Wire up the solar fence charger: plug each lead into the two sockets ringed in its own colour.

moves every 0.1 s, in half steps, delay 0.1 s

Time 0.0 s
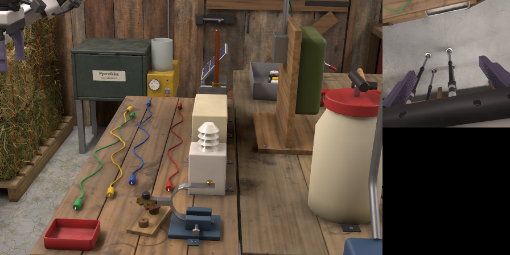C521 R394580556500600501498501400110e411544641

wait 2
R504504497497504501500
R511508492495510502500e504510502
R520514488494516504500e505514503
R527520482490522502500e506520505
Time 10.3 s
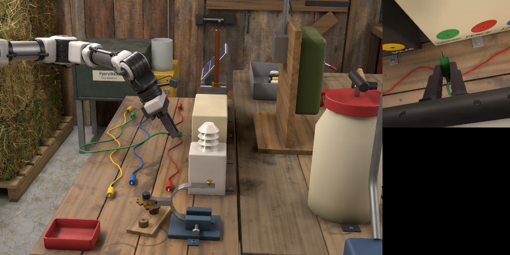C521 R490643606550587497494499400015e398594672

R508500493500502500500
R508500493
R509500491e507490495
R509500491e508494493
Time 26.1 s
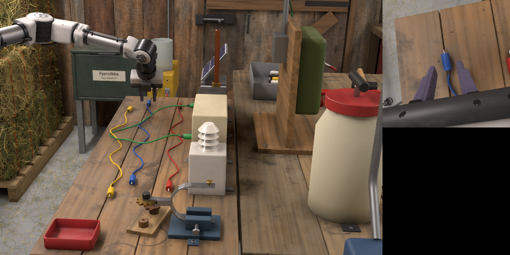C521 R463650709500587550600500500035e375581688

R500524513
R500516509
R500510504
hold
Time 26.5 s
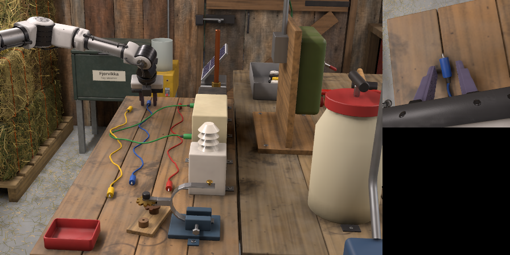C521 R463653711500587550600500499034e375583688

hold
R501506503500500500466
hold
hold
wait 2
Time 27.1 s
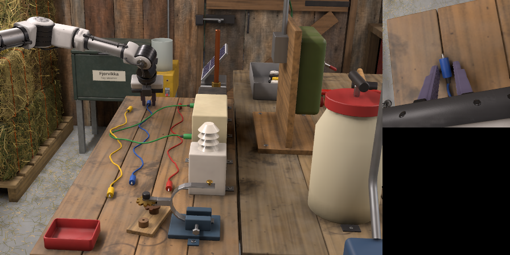C521 R463653711500587550600500499015e375583688

hold
hold
R499506502
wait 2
R500492500500506500500
R501474498500516500500
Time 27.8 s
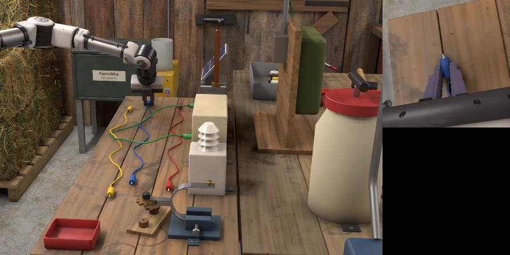C521 R463652711502587550600500496014e375583689

R503440495500532500500e467458512
R507420481500546500500
R516434443500554500500
R524468404498556499500e482476504
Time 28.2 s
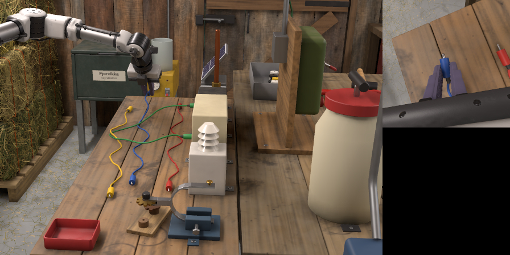C521 R466639703518587547593500463014e368575691

R530490383500556500500
R530498380500556500500
R530504379500558500500e511502497
R530504380498558499500e513502496
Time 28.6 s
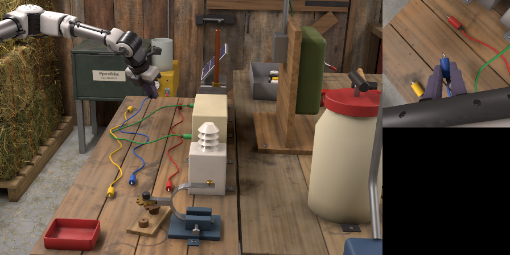C521 R471639681534587537574500433014e368574691

R531504381500558500500e522500491
R536506381500556500500e531506489
R553508392500556500500e542512483
R569510409497558501500e548518480
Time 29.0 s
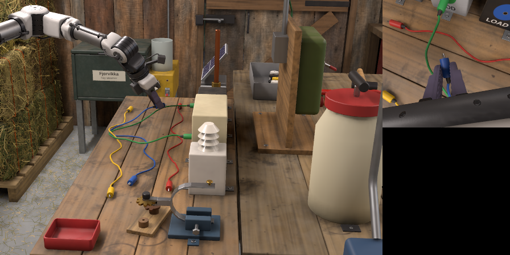C521 R479640657546587521541501409014e374575688

R577514441498558499500e547520479
R576512469498556499500e541526481
R557510489500548500500e527526487
R538506497501538498500e515520492
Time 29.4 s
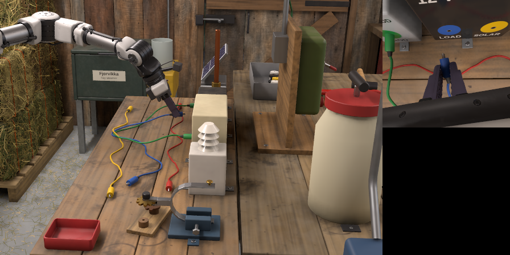C521 R493642648549587501502500400014e383579684

R516504499501522498500
hold
R499498502
hold
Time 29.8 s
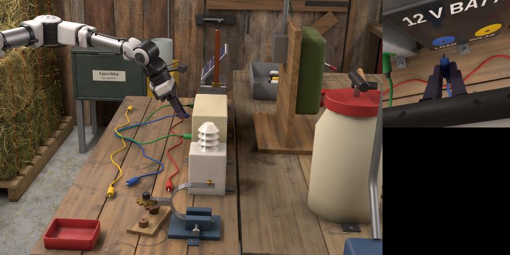C521 R496643648550587496493500400014e383581684

R502500501
R505500498
R507500495
R510500494
R510500494
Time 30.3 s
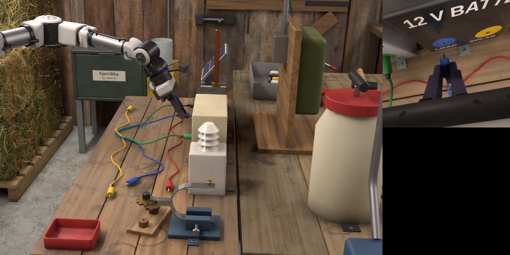C521 R497643647550587496493500400014e385581683

R510500494
R511500497
R512500499
R512500499
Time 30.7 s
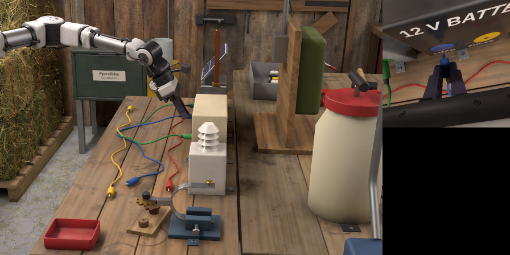C521 R499643646550587497493500400014e387582682

R510500498
R510500498
R512500499
R512500499
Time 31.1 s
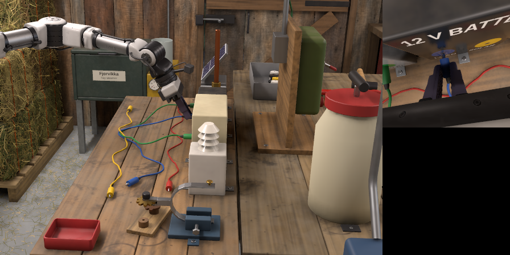C521 R501643646550587496493500400014e389582681

R513500500
R516500499
R518500500
R521502499499498497500
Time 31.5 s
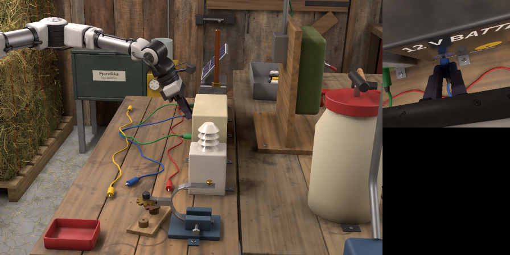C521 R502643646548587496493500400014e390582680

R525502499
R527502500
hold
hold
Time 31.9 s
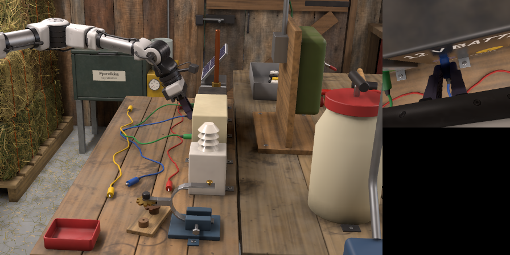C521 R503643646548588496493499400014e391583679

R508500502
R499500502e487492509
R497500501
R497500501
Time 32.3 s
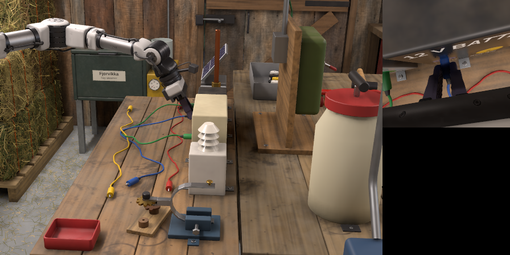C521 R503643646549587496493500400014e390582679

hold
hold
R497500501500500500516
hold
hold
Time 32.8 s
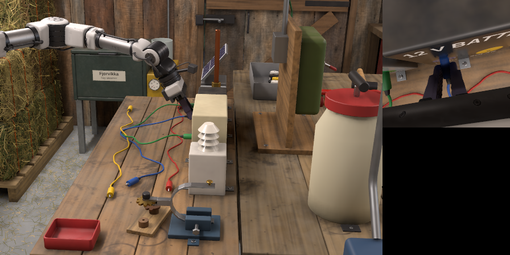C521 R503643646550587496493500400014e390582680

hold
R497498501500502500504
R488490501500506500500
R474478498500512500500
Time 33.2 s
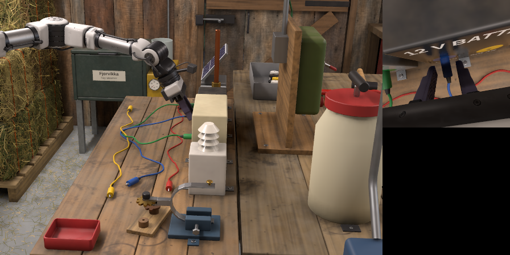C521 R503642646550587496492500400034e389582681

R450462488500524500500
R432454470500536500500e449482530
R433462434500544500500e460484522
R443480401500548500500e485492508
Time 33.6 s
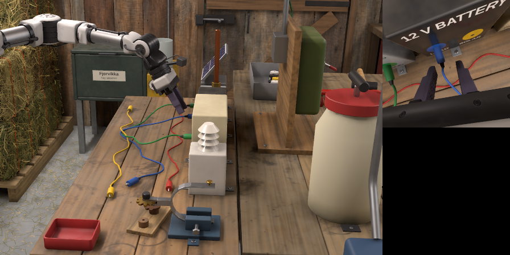C521 R492635642548586487473500404034e380578686

R454494380500548500500
R460504372499548502500
R463506371499546502500e534516481
R464504372500546500500e539508477
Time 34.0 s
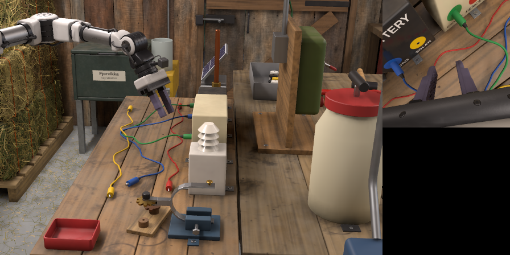C521 R482634617541587471442500418034e384581684

R463504374500546500500e543510473
R465504375500548500500
R465504375500548500500e553512462
R463506375500546500500e557508455
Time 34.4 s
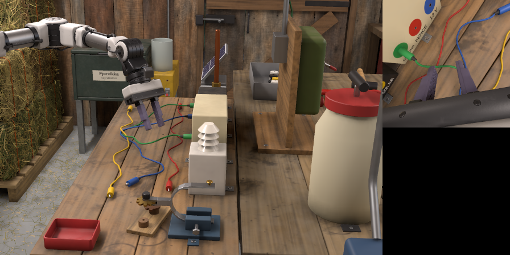C521 R474634591529587459418500442034e394583677

R463506375499546502500e560508448
R465508379499546502500e559520442
R472518396498546499500e552526441
R479530418498544499500e545528447
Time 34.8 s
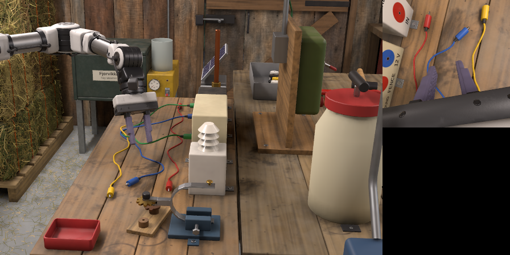C521 R467636565513587452404500473034e406586665

R488534449500538500500
R496526473500532500500
R500510491500518500500
hold
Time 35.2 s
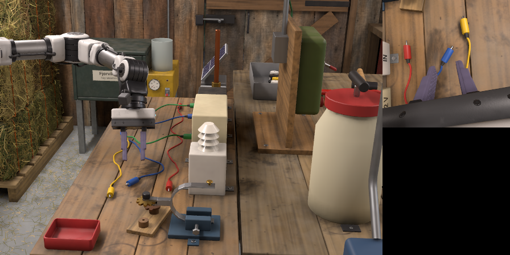C521 R464642556501587450400500498034e411591658

hold
R503502499500504500500
R504502497500510500500
R505502496500522500500
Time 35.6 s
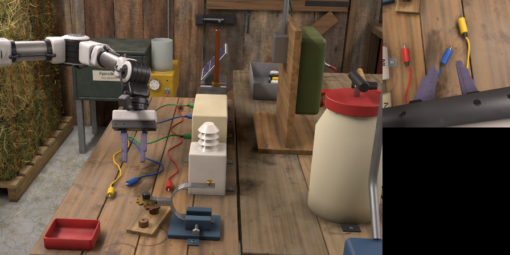C521 R465642555498587450400500503034e412592657

R505504494500530500500
R507508490498536499500e519510467
R507510490500538500500e522504462
R507508490500540500500
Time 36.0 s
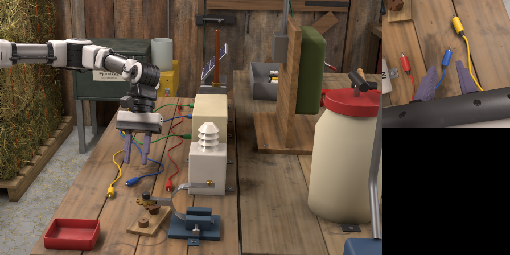C521 R466643554488586451403500523034e415593651

R505510491500538500500
R503512490501538498500
R502512492501538498500
R498508495500534500500
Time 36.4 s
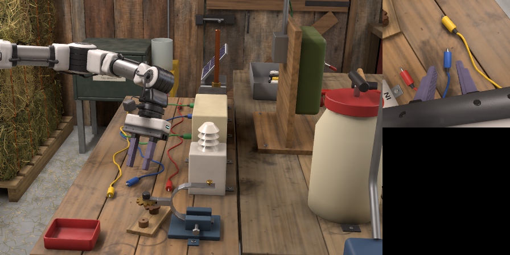C521 R467645552475587457413500550034e419596642

R497508496500526500500e511498474
R494514495500514500500e505502487
R493522492e501506494
R492528489
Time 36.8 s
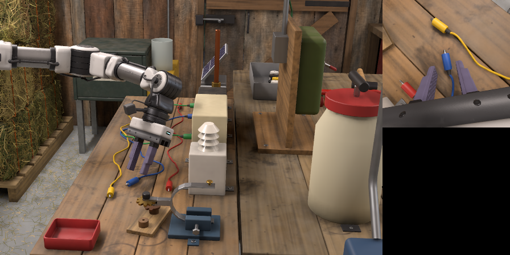C521 R466648551469586461422500563034e421596638

R492528489
R492522489
R493516492
R496510495
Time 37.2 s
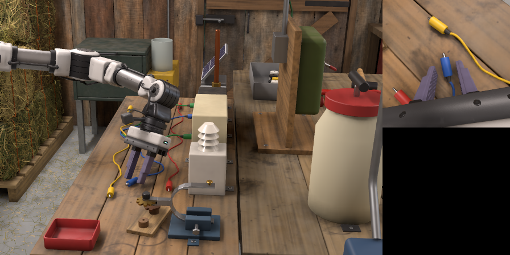C521 R464653549469586461422500562034e421599637

R496508498
hold
R496508498500500500466
hold
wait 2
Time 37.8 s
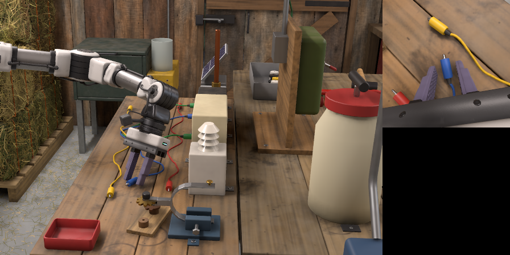C521 R464653549469587461422500562032e421599637

R499508497
hold
hold
hold
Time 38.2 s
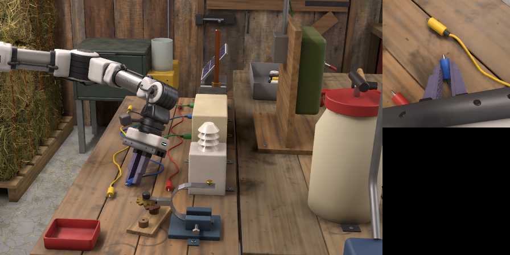C521 R464653549468587461422500563014e421599637

hold
hold
R502502496500492500500
R502494496500484500500
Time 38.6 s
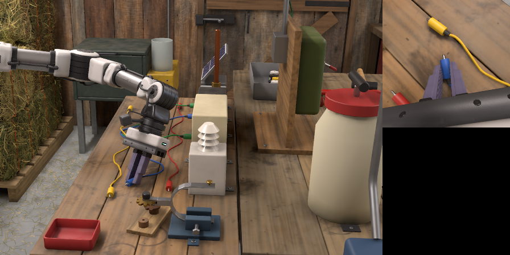C521 R464653549469587460421500561014e420599638

R501476498498468499500e489484535
R502456501498452499500
R503444504500442500500
R504446506500440500500
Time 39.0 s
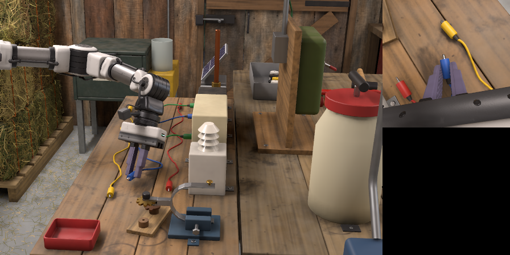C521 R464646549483587453406500534014e417595646

R510456521500438500500e475464553
R512470538499438502500e468466558
R517484551499440502500e464472558
R517494554500440500500e465472552
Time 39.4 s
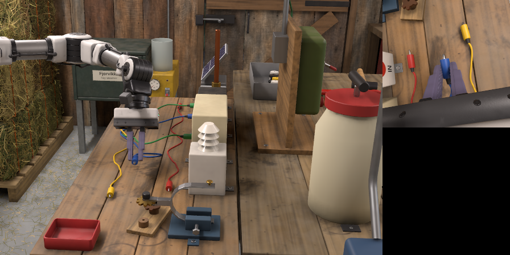C521 R467639555505586450400500491014e411588658

R519502555500438500500
R522504554500438500500
R527504552499440502500
R532506548499440502500e485472517
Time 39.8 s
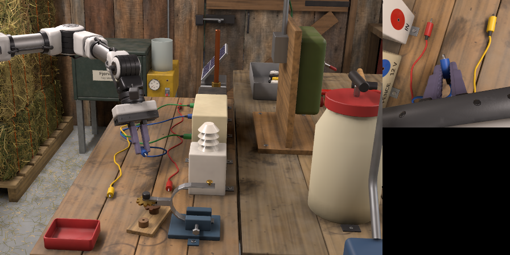C521 R471639566526586457414500449014e405584666

R541508539500438500500
R547508531500438500500
R553508520500438500500
R554510512500438500500
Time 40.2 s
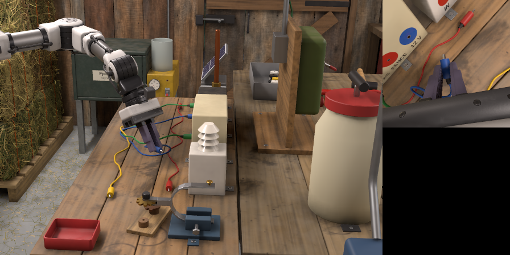C521 R481641573542586472444500417014e406580664

R549510505500438500500e538496452
R540508500500440500500e537494449
R527504500500448500500e528492458
R515504501500460500500
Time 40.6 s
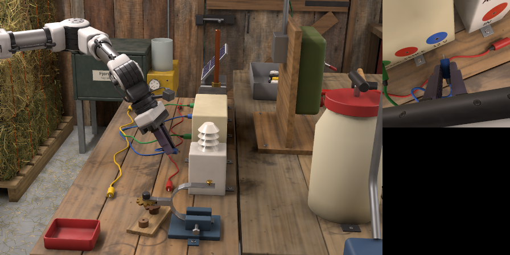C521 R489643574550586491482500402014e413579655

R508500502500476500500
hold
hold
hold
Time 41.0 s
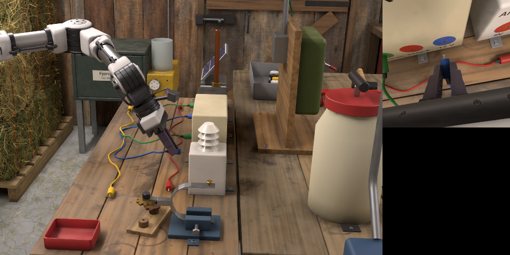C521 R491643574550586496493500400014e415579652

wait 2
R501500498
R505500496
R508500493499500502500
R511500492
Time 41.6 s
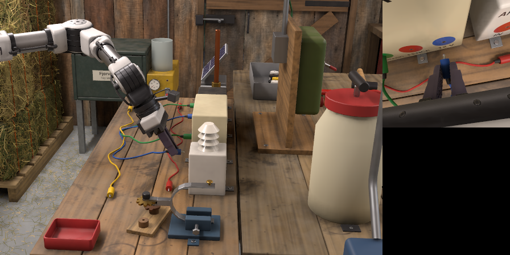C521 R491643573550587496493500400014e415579652

R511500492
R510500494
R510500498
R512500499
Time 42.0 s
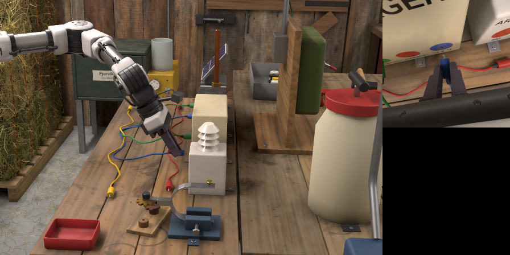C521 R494643572550587496493500400014e416580650

R512500499
R512500499
R512500499
R512500499
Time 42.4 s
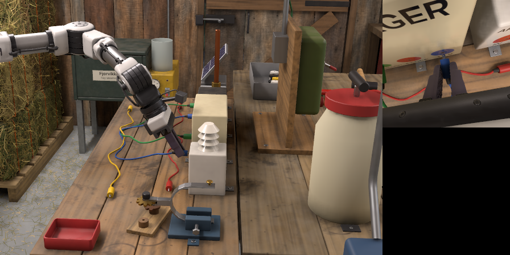C521 R496643572550587496493500400014e417580649

R513502497
R514502498
R519502498
R521502497
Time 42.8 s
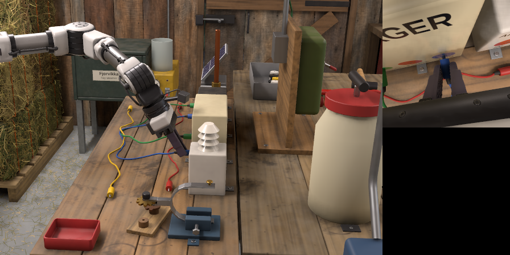C521 R497643572549587496493500400014e418581648

R523502498
R523502498
R523502498
hold
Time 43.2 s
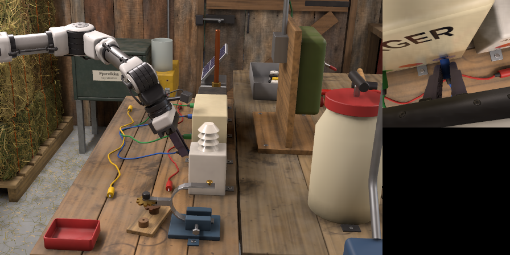C521 R498643572548588497493500400014e418581647

hold
R505502498e499492502
R498502499
R496500500
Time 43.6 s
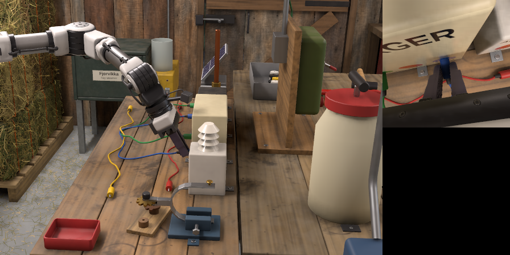C521 R498643572549587496493500400014e418580647

hold
hold
R500500500500500500500
hold
hold
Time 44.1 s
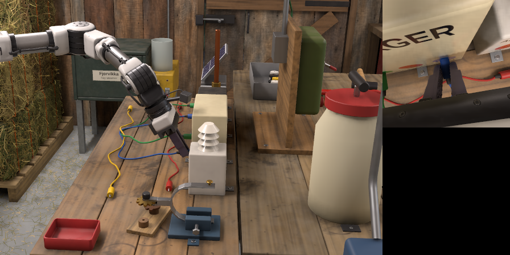C521 R498643572550587496493500400014e418580647

hold
R498500499500500500516
hold
hold
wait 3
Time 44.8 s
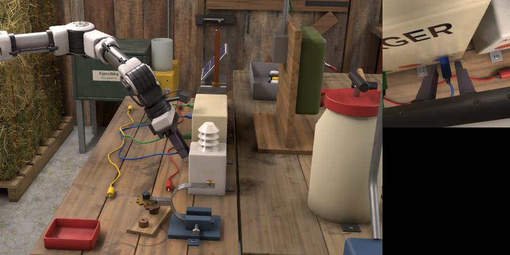C521 R498643572550587496493500400030e418580647

R499498502500500500504
R495496502500506500500
R487492500500514500500
R476484499500530500500
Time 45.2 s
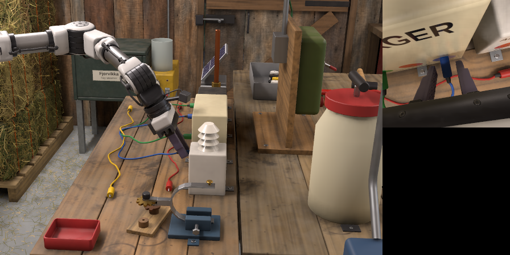C521 R497642572550587495490500400034e417580649

R467474499500546500500
R462470496500558500500e469488547
R456470489500562500526e474490538
R457474474500562500500e483502525
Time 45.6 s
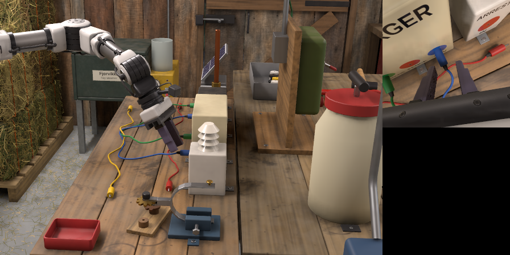C521 R490637571545587479458500409034e411578658

R461484462500562500500e491510513
R471498451500562500500e505520494
R480508447500562500500
R488516444500562500500
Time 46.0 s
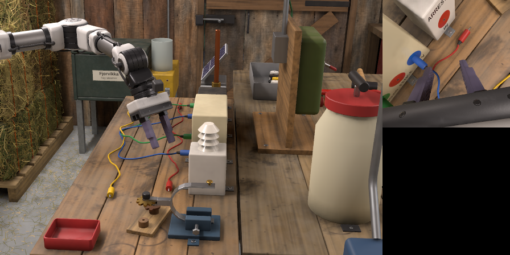C521 R483635563531587461423500437060e411582658

R495524448500562500500
R503530459500562500500e525542455
R508530471500562500500e525536452
R507524481500554500500e524524454
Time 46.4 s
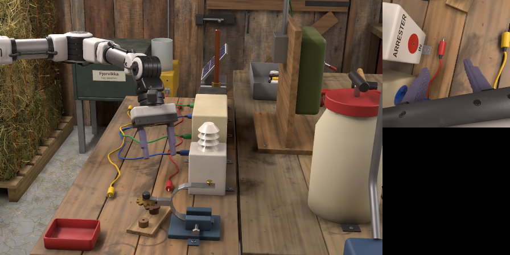C521 R482640553508587451402499482060e417590649

R505516489498544499500
R503506495498528499500
R501502498
hold
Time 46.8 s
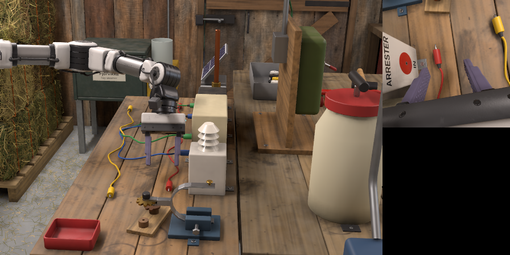C521 R483642551498586449400499503060e419593643

hold
hold
R501514489503500499500
R501526480
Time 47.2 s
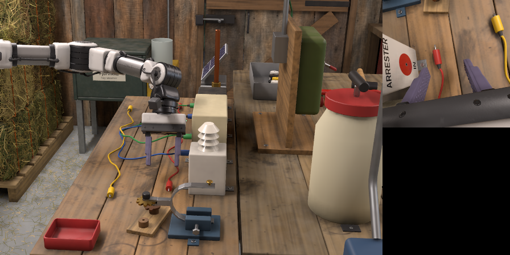C521 R483643551498586450400500503060e419594643

R502534474
R503534477501500498500
R499528479
R500522487
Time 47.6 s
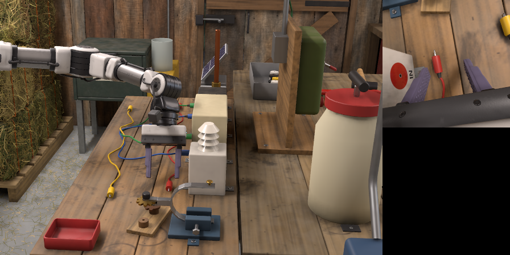C521 R483650545498587451400500504060e421597639

R500514491
R501508494
hold
hold
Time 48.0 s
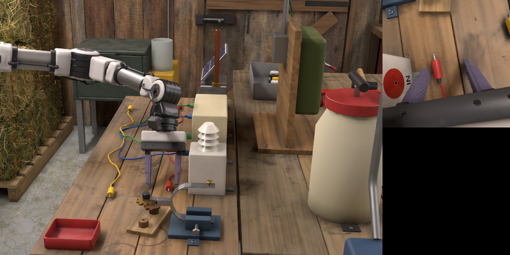C521 R483652544498587451400500504060e421598637

R500500500500500500464
hold
hold
hold
hold
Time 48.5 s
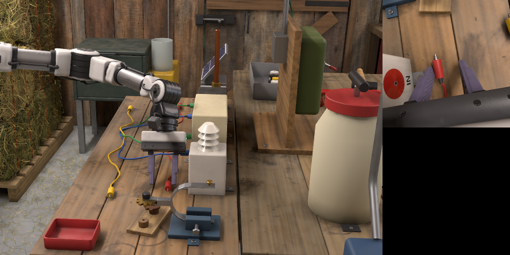C521 R483652544498587451400500504030e421598637

hold
R499502502
R499508502e499496502
R500512500
